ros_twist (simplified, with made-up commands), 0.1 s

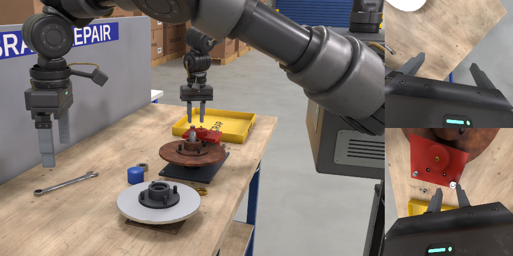R 494 -400 133, 0 0 -100, 93 38 0, 33. L 620 313 271, 0 -1 -100, -27 96 0, 110. Base. Camera 234 946 544, 19 -93 -31, -98 -21 3

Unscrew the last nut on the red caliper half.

right_twist: {linear: {x: 0.009, y: 0.011, z: -0.065}, angular: {x: 0.00, y: 0.00, z: 0.00}}
right_gripper: {position: 0.033}
left_twist: {linear: {x: 0.000, y: 0.000, z: 0.000}, angular: {x: 0.00, y: 0.00, z: 0.00}}
left_gripper: {position: 0.110}
cmd_vel: {linear: {x: 0.000, y: 0.000}, angular: {z: 0.00}}
